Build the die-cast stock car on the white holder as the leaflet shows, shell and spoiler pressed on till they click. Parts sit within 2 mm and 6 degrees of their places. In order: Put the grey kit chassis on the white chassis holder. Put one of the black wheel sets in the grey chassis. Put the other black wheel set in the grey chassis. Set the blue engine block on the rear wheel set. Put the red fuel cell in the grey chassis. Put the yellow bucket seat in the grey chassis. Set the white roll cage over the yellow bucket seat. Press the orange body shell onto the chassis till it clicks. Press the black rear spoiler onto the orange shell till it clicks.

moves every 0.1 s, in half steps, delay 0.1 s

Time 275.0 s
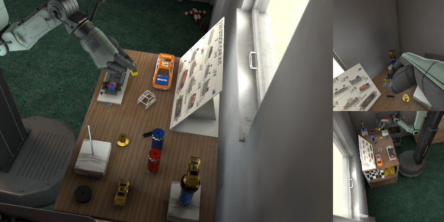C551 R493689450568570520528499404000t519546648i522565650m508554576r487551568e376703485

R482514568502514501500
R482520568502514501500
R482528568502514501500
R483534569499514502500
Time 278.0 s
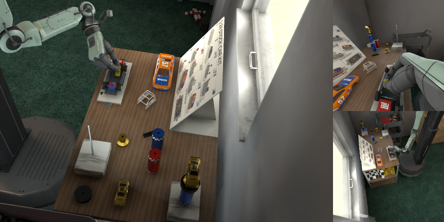C551 R475752509566573484481496402000t520546648i522565650m508554576r487551568e381703489

R504504505493508510500
R502506501
R502506501503500500500
R502504501505498496500
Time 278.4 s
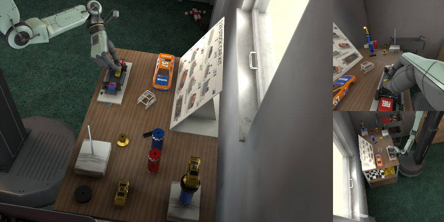C551 R476753510559577476476488404000t520546648i522565650m508554576r487551568e386702494

R497504498508498489500
R493504495514498480500
R492504494513500482500
R492504494509500487500
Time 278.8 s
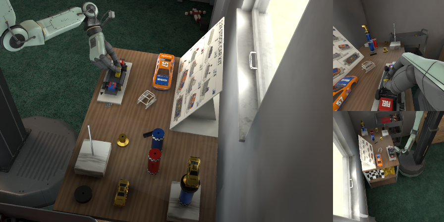C551 R475754510566573482476498403000t520546648i522565650m508554576r487551568e383703491

R497504498506500492500
hold
hold
hold
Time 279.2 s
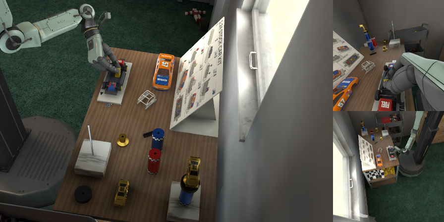C551 R475754509570570484476503403000t520546648i522565650m508554576r487551568e380703488

hold
Rt502506498i501494498
Rt500501500i500499500
Rt500499500i500501500
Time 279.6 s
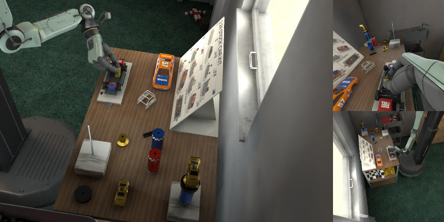C551 R474754509570570484476503403000t520545648i522565650m508554576r487551568e380703488

hold
Rt500499500i500501500
Ri500501500
Rt500496500i499504500
Ri499505499
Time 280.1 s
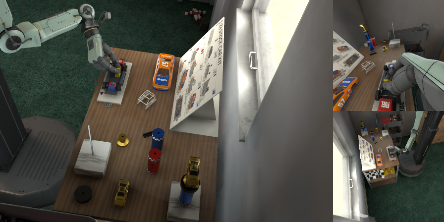C551 R475754509570570484476503403000t519543649i522567651m508554576r487551568e380703488

Rm500500502r500499502
Rt500499500i500503500r500498506
Rm500499508r500499506
Rm500499505r500499507
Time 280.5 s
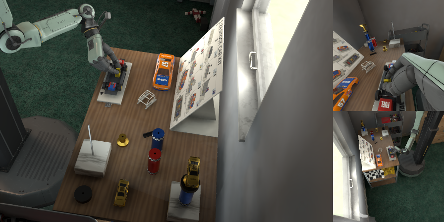C551 R475754509570570484476503403004t519540649i521572650m508554577r487550570e380703488

Rm500499509r500499506
Rm500500506r500499505
Rm500500506
R500488500t500496500i499503500
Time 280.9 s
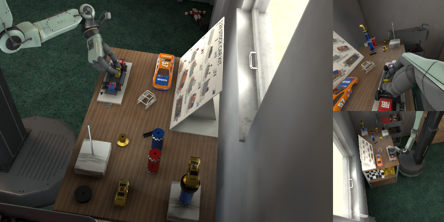C551 R475754509570570484476503403004t519540649i521573650m508552586r487549578e380703488

R501466498499498502500t500493500i499507500r500500501
R508458489500490507500t500490500i498510500
R519464477502480514500t500489500i498511500
R527474468503474520500t500488500i499511500
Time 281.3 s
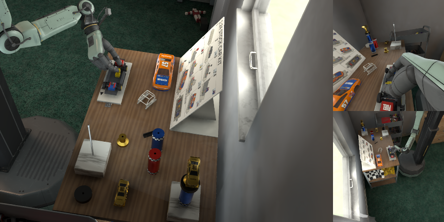C551 R475749509569572487479502402013t519534649i521579650m508553589r487549580e379703487

R530482467501472520500t500488500i499511500
R530488467501472520500t500488500i500512500
R530492467499472522500t500490500i500510500
R530494467498470520500t500494500
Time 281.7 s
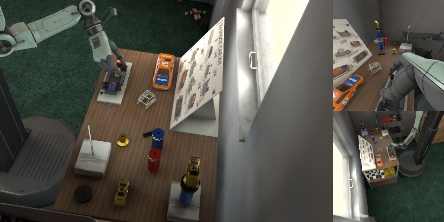C551 R481745502558582501499502400034t519519649i519593650m508553589r487549580e375703483

R531494470496470519500
R531496470493472520500
R532498469493472520500
R532498469493472520500
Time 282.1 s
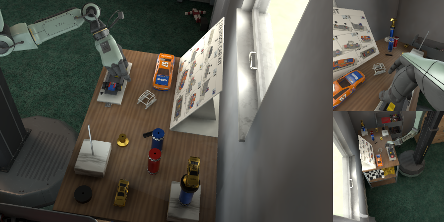C551 R487744496542590511521501402043t519514649i519599650m508553589r487549580e375703484

R531498470492472519500
R531500470489472519500
R531502470489472519500
R532504471489472519500
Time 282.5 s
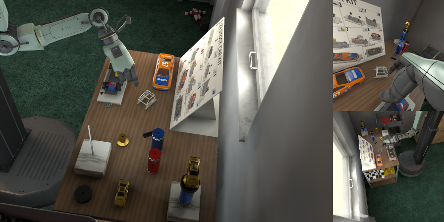C551 R493744489525596512542501409043t519514649i519599650m508553589r487549580e380703486

R531504473487472518500
R530506472486472517500
R530508472486472517500
R530510475485472514500
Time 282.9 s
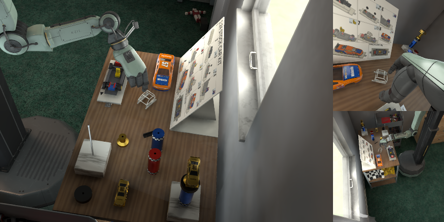C551 R500745482508599507561501420043t519514649i519599650m508553589r487549580e389702487

R530514475485472514500
R526520477486474512500
R520524482489482509500
R510522490492490504500
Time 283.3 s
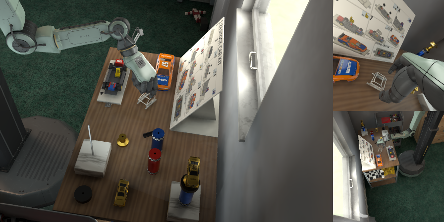C551 R506749476496600497576501435043t519514649i519599650m508553589r487549580e397701487

hold
R500500500
hold
hold
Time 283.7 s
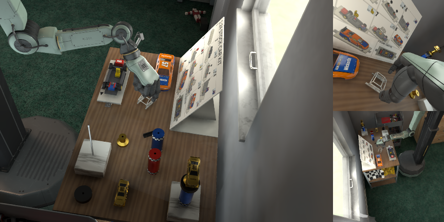C551 R507751475494600493579500439043t519514649i519599650m508553589r487549580e398701487

hold
R505514506t500504500i500497500
R509530511i500498500
R509534511t501508500i501494500m500500498r500500498
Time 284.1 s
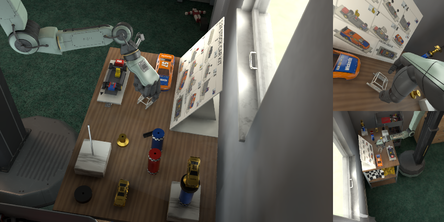C551 R508754476494600493579500438041t519515649i519597650m508553589r487549580e398701487

R508532510t500501500i500498500m500500501r500499500
R503526507t500503500i500497500m500500501r500499500
R500520503t500498500i499500500r500500501
R500510500500498497500
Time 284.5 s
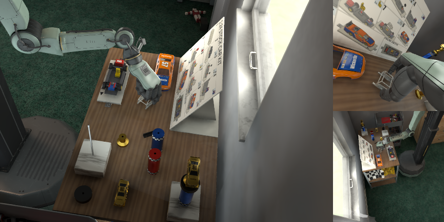C551 R509760477494600493579500438035t519519649i520594650m508552590r487548579e400701487

Ri500501500
R498500499500500500500
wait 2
R500502500t500502500i500498500
Rt500505500i500495500
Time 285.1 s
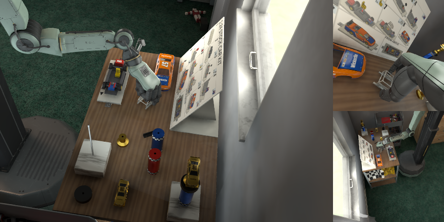C551 R509761477495600493579500439037t520518649i520595650m508552590r487548580e399701487

Ri500495500
Rt500505500i500494500
Rt500504500i500494500
Rt500504500i500494500
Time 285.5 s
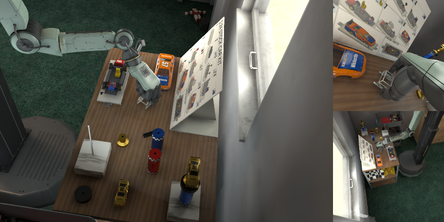C551 R509761477495600493579500439031t520522649i520590650m508552590r487548580e399701487

Rt500499500i500498500
Rt500504499i500494499m500500499r500500499
Rt501510498i501490498m500499496r500500497
R498498499t501514497i502487497r500500496
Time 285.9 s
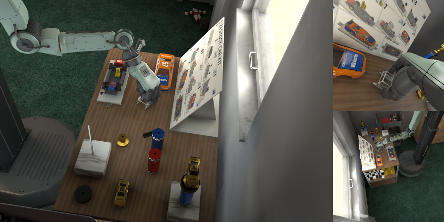C551 R509761477495600493579500439027t519523649i519586650m508552589r487548579e399701487

R498482499t501513498m500500496
R496464502500498500500t501514498i502486497m500500496r500500497
R488444511500494500500m500500496r500500497
R473434520500488500500m500500496r500500497
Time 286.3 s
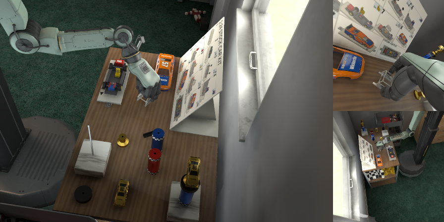C551 R508756478495600493580499440025t520525648i520585650m508552584r487548575e399701487

R456434535500480500500t501513498m500500496r500501497
R441442546500474503500m500500496r500501497
R431454557500470503500
R424468559500468500500m500501497r500501497
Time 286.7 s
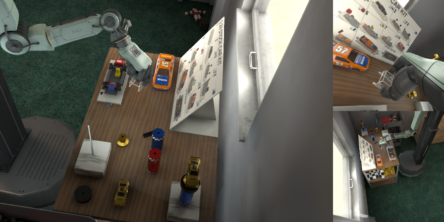C551 R499743485496600492587499451025t520525649i520585650m508552579r487549571e389702487

R420484561500466500500
R423498561502466501500
R432516555502468501500m500501499r500501498
R442532545500474503500
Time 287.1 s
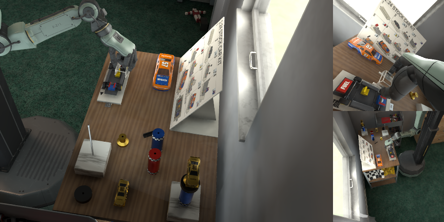C551 R481739499499600491597499477026t520525649i520585650m508553577r487550569e373703484

R462544530500484503500
R481550516502492501500
R494546505502496501500
R499534502
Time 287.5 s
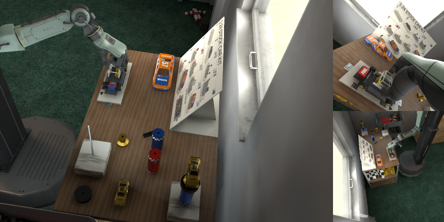C551 R474749505499600491599500487026t520525649i520585650m508554576r487551567e364702480

R500518500
hold
hold
hold
hold
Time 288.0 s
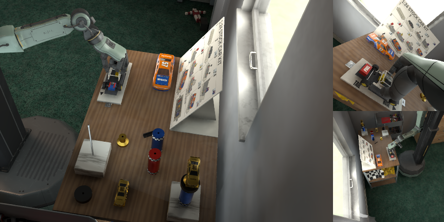C551 R474752505499600491599500488026t520525649i520585650m508554576r487551567e363702480

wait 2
R500506500496500499500
R502510501488500499500
R502510501
R502510501
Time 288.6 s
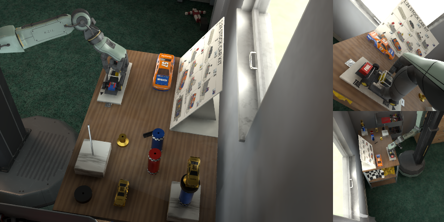C551 R474753505499599486599499488026t520525649i520585650m508554576r487551567e364702480

R500506503
R500502503
R500502500504500498500
R500504497508500499500
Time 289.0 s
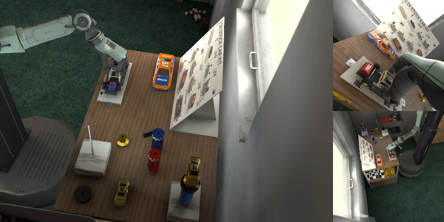C551 R474755505500599486599499488026t520525649i520585650m508554576r487551567e365702480

hold
R501500498504500501500
R501500498503500500500
hold
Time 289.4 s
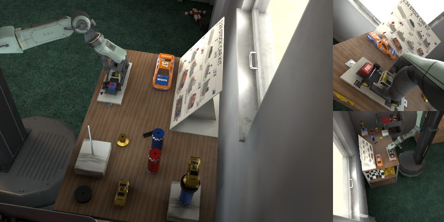C551 R474755505500600491599499488026t520525649i520585650m508554576r487551567e363702480

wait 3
Rt501507499i501494499
Rt500501500i500500501
Rt500499500i500501500
hold
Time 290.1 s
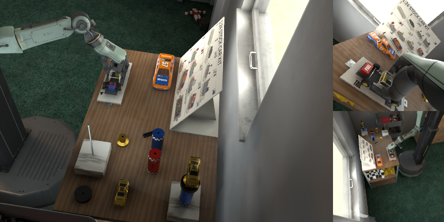C551 R474755505500600491599499488028t520524649i520587651m508554576r487551567e363702480

Rt500499500i500500499
Rt500499500i500501500
Rt500495500i500505500m500500501r500500501
Rt500495500i500506500m500499506r500498506
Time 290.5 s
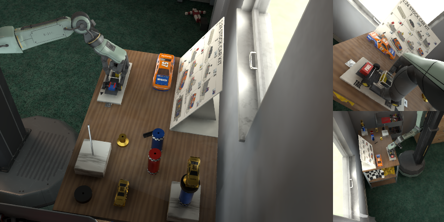C551 R474755505500600491599499488030t519522649i520588650m508554576r487551567e363702480

Rt500497500i500504500m500500507
Rt500501500m500500507r500499506
R500492500t500501500m500500507r500499507
R497476500t500501500m500499506r500499506
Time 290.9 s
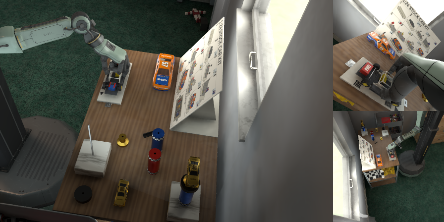C551 R474755505500600491599499488035t519519649i520592650m508553584r487549574e363702480

R499460502m500499505
R500450500r500500502
R500448500
R500454500
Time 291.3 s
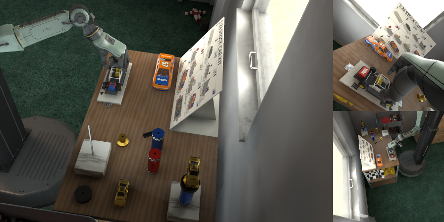C551 R474746505501600491599498488034t519519649i520592650m508552589r487548579e363702480

R502468501
R503484500
hold
hold
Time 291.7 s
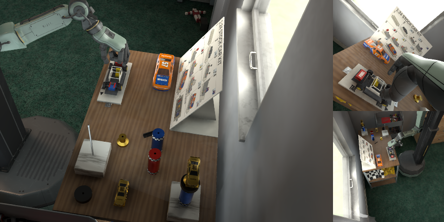C551 R474740505500600491599499488034t519519649i520592650m508552590r487548580e365702480

hold
Rt500499500i500502500m500500501
Rt500493501i502510501m499501513
Rt500481501i505522501m498517540
Rt500473500i507524501m499544555
Rt500475498i508519499m501569545
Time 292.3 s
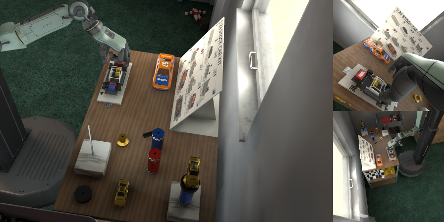C551 R474740505500600491599499488057t519507650i523608651m507558617r487548580e365702480

Ri507513498m502552521
Rm501531502
Rm501513499
hold
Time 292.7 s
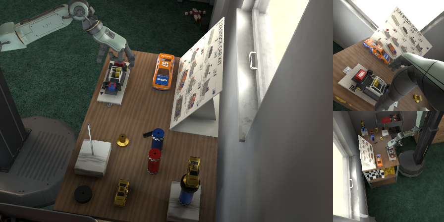C551 R474740505500600491599499488115t519488648i531624650m508620649r487548580e365702480

hold
hold
R514488505t500507501i500497500m500495500
R535476510t500511501i500494500m500492500
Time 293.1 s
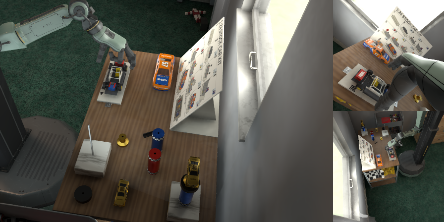C551 R475740505500600491599499488115t519488648i531624650m509626650r487548580e365702480

R562480516497500500500t500513501i500491500m500489500
R583492521496500502500t500505500i500492499m500489500
R595500525494498501500t500504500i500497499m500495500
R598506527494498501500t500503500i500498500m500495500
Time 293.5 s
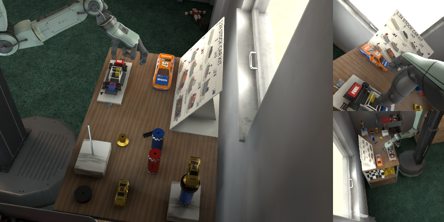C551 R489737509499599489599499488094t519500649i531612650m508613650r487548580e378703485

R598512527494500501500t500502500m500499500
R596518526t500506500i500497500m500496500r500500499
R590526524498500499500t500501500m500499500r500500501
R581530520496500499500t500504500i500499500m500497500r500500499
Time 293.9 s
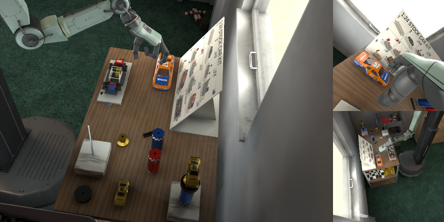C551 R511740514498599485599501488087t519504649i530610650m508610650r487548579e400700493

R566532517t500498500m499500500r500500501
R550534516m500501500
R530534509500500497500m500501500
R517530504
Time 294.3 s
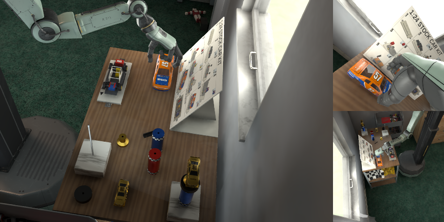C551 R524747518497599483599501488088t519504649i530610650m508610650r487548580e413696498

R506518502i500499500
hold
hold
hold
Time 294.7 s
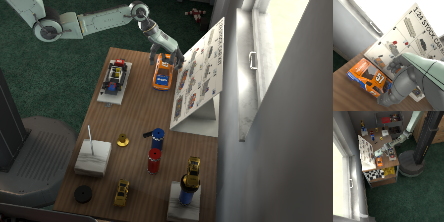C551 R526750518498598483599500488088t519503649i530610650m508610650r487548580e415695498

hold
R499518504
R500536510
R500542510
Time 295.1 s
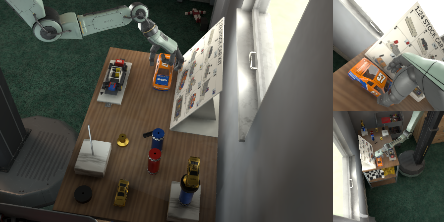C551 R526753519498599483599500488088t519503649i530609650m508610650r487548580e415695498

R501538506
R500530503
R499522502
R500512500
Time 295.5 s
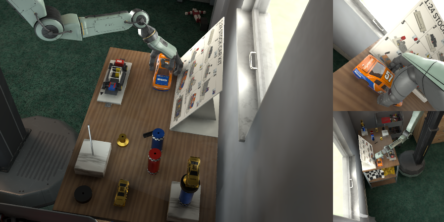C551 R526761520498598483599500488088t519503649i530609650m508610650r487548580e416694499

R500504500
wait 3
Rt500503500i500497500m500496500
Rt500504500i500496500m500495500
Rt500504500i500496500m500495500
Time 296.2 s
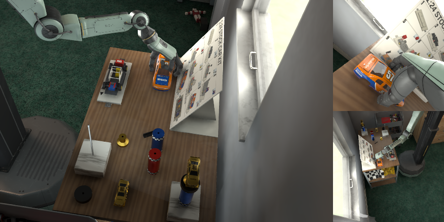C551 R526762520498599483599500488087t519503649i530609650m508609650r487548580e416694499

R500498500t500504500i500496500m500495500
Rt500504500i500496500m500495500
Rt500504500i500496500m500501500
Rt500499500i500501500m500499500
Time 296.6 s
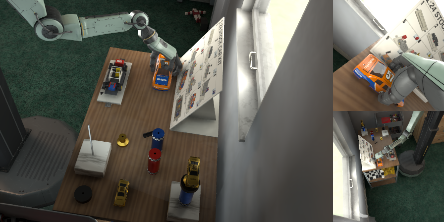C551 R526762520498599483599500488076t519508649i530603650m508604650r487548580e416694499

Rt501517499i500492500m500491499r500500498
Rt502536495i499483499m500481497r500500496
Rt504551488i498475497m499475494
Rr500500496
Rt504551487i498473496m499473493r500500497
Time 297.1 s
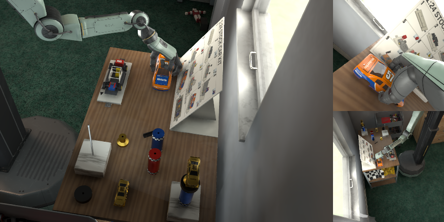C551 R526762520498599483599500488072t520511649i531602650m508602650r487548577e416694499

Rr500500497
Rr500500497
Rr500501497
hold
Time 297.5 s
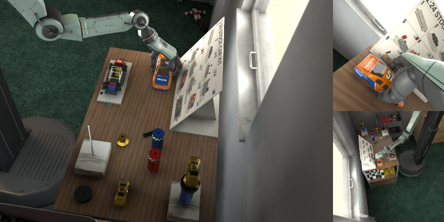C551 R526762520498599483599500488072t520512649i530602650m508602650r487548574e416694499

R497490500t503550487r500501497
R496470499
R483450496
R460436487m499473494r500501498
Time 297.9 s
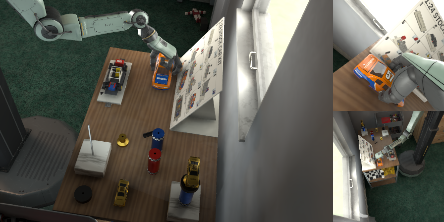C551 R525759520498599483599500488072t520512649i530602650m508602650r487550570e415695499

R434436478
R415446472
R404458469
R401468467
